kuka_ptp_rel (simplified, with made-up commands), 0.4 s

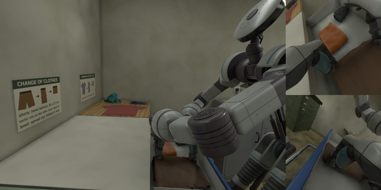R joints 40 56 -61 125 83 -36 -52, 366 -31 762, 0 34 -94, 0 94 34, 2, tips 20 41 154, 30 62 155, 4 64 154. L joints 88 31 -95 102 -108 57 162, 569 -32 763, 0 26 -96, 0 96 26, 2, tips 22 -40 154, 30 -62 155, 6 -62 154. Torso joints 489. Base. Camera 626 879 1291, 6 -99 -16, -100 -6 2

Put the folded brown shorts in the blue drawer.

R: PTP_REL {A1 -0.65, A2 0.39, A3 0.03, A4 -1.37, A5 2.18, A6 0.53, A7 -3.17}
R: GRIP(0.4)
L: PTP_REL {A1 -0.69, A2 -1.61, A3 -0.35, A4 -1.55, A5 -1.12, A6 0.17, A7 0.49}
L: GRIP(0.5)
